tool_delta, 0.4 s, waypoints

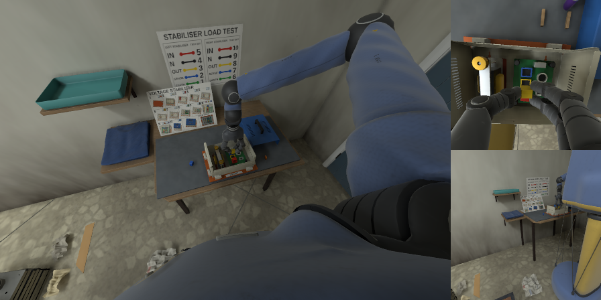R 41 688 521, 4 100 1, 96 -4 29, 14, tips 0 -18 177, 15 18 178, -15 18 178. Base. Head -17 53. Camera 1586, 0 80 60, 100 0 0

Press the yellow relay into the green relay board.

R499498527500500500486t500516493i500487495m500487496 B500500500 E500500
